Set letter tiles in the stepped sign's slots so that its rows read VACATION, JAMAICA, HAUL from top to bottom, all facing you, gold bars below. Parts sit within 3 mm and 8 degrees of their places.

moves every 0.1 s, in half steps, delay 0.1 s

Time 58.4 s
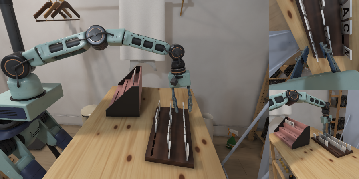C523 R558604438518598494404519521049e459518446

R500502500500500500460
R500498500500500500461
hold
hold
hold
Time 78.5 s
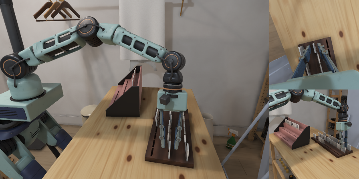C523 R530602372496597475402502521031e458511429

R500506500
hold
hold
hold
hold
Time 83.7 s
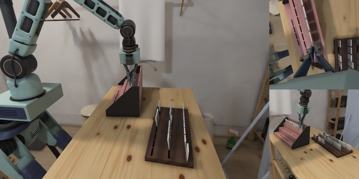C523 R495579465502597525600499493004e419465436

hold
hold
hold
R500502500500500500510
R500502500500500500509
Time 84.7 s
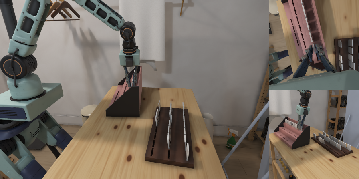C523 R495580465502597525600499493015e419465436

R500486500
R502470500500502500500
R502450500500504500500
R506442498498514504500
R516444495497534510500
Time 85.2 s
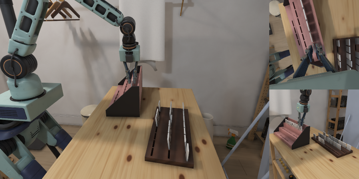C523 R495573465503597525600499491015e416464436

R528460492497556514500
R535482491495572518500
R537498491495582518500
R535508491493584519500
R531512490493586517500
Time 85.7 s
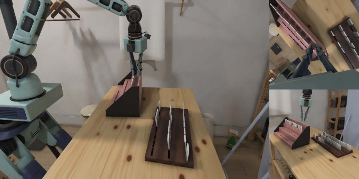C523 R503565463502598520580510441015e419465440

R533516492493586515500
R531520492495584512500e526524532
R529522492495584510500
R529524492493586511516
R529524492493586511500
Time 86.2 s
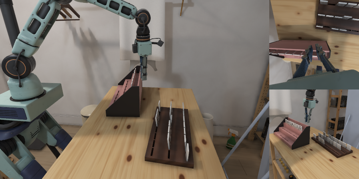C523 R511569461501599513510513401015e427472447

R529528492493586509500
R529530492492586507500
R529532492492586505500
R531532492492584505500
R531536492492586503500
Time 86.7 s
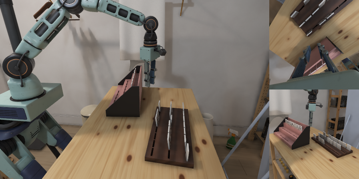C523 R520577458501600505434504425031e435481455

R533540492492586501500
R535544491492582499500
R535550489494580498500
R531552490494570498500
R524548492496552498500
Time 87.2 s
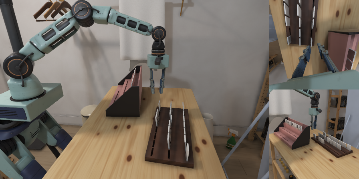C523 R529588456500600498400500494031e444495461

R516538497498530496500
R508524497498514498500
R500514500
hold
hold
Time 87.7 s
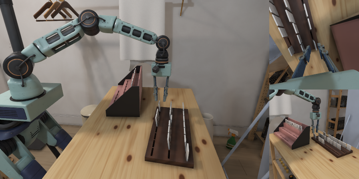C523 R533597455500600495402501521031e448503463

hold
hold
hold
R502510502500500498500
R504520502500500496500
R502528502
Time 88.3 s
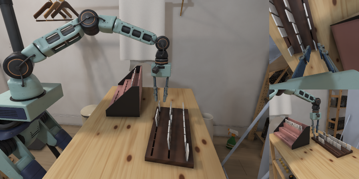C523 R533598455501600495402502521031e448503463

R500528500e505514508
R500522500e504512506
R500514500500500500469e502506502
Re502504502
hold
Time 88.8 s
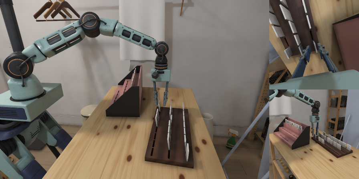C523 R533604455502600495402503521031e449505465

hold
R500500500
hold
hold
hold
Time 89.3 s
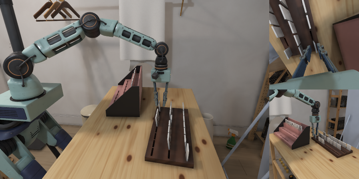C523 R533604455502600495402503521021e449506465

hold
hold
hold
R500498500
R500494500
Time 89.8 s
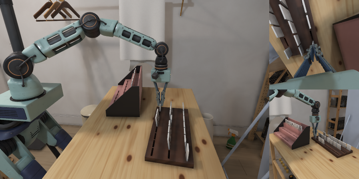C523 R533604455502600495402503521004e449506465

R500486500
R500478500
R498460500500494500500
R494440498500488502500
R488420499500476502500
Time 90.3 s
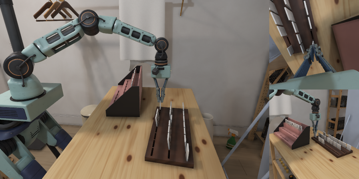C523 R533597456502600495402503518004e448503464

R480410497500462502500
R470408500502444504500
R466416500502430504500
R466430498500422504500
R466442498500418504500
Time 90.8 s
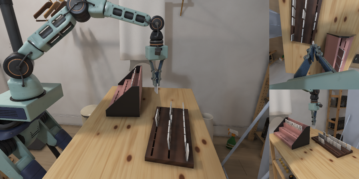C523 R526574455502600497405501469004e439488460

R468452498500416504500
R468460498502416504500
R468468500502416504500
R470472498502416504500e473472484
R470476500502416502500
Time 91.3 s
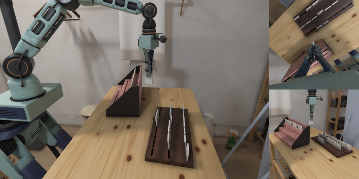C523 R517562455501600499456500410004e430476454

R470478500500414502500
R470482498500414502500
R470486498502416502500
R470490498502414500500
R470494498502414500500
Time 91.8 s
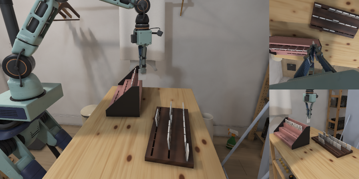C523 R508557454500600501535501406004e423469448

R468498498502414500500
R466504500502416500500
R464514499502416500500
R462528499502418500500
R468546498502434500500
